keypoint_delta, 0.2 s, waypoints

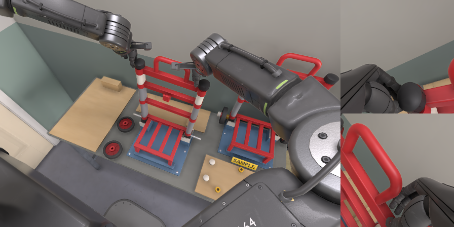R 86 437 430, 0 100 -1, 11 1 99, 12, tips 13 25 105, 20 50 105, 5 48 105, -8 34 55, -18 32 51. L -131 437 515, 0 100 -1, 7 -1 -100, 2, tips 11 -31 104, 20 -45 106, 5 -47 105, -8 -34 55, -18 -33 50. Base. Camera 890, 0 83 56, 100 0 0

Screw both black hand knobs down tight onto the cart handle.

R501500500499500510503500492t500508500i501500500m500499499r500500499l500500500 L501499500499501505503500496t503486495i498510496m500508497r500501500l500500500 B500500499
